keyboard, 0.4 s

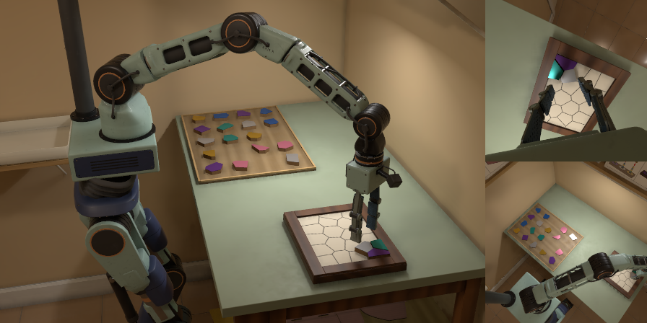R 269 826 1213, 0 100 0, -66 0 -75, 59. Base. Camera 907, -1 47 89, 100 3 0

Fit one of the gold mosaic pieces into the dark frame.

> a36 r6 w93 q3
